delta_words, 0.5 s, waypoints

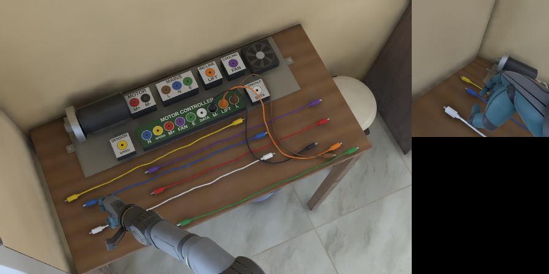R -274 1346 285, -40 90 -16, -45 -5 89, 11, tips 14 23 90, 14 56 92, 6 37 62. Base. Camera 1424, -1 94 35, 100 1 0

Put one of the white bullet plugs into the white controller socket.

R left 32 down 75 near 21 tipnear 5 cw 3 tipleft 3 open 1t500499500i500500500m500500500 B500500500
